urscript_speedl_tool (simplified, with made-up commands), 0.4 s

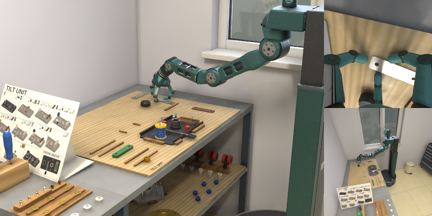R -15 836 2562, -10 99 12, 64 16 -76, 47, tips 0 -32 137, 28 16 136, -28 16 136. Base. Camera 1629, 0 33 95, 100 0 0

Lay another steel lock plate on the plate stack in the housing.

speedl(in_tool([0.000, 0.000, 0.000, 0.00, 0.00, 0.00]), a=5)
rq_move(196)
set_thumb([0.000, 0.024, -0.001])
set_index([-0.011, -0.006, 0.002])
set_middle([0.011, -0.006, 0.001])
set_base([0.000, 0.000, 0.000])
